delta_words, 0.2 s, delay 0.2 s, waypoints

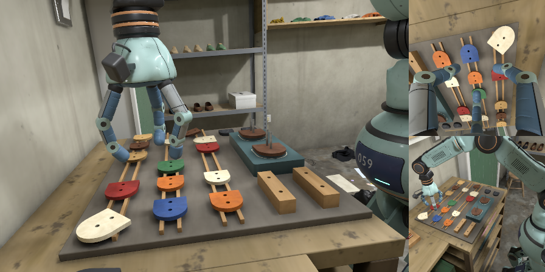R -86 115 367, 0 100 0, -83 0 55, 68, tips 0 -43 147, 36 21 147, -36 21 147. Base. Camera 229, -2 28 96, 100 7 0

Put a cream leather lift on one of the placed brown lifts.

R left 40 near 30 cw 28 open 2t500499500i501501500m499501500 B500499500
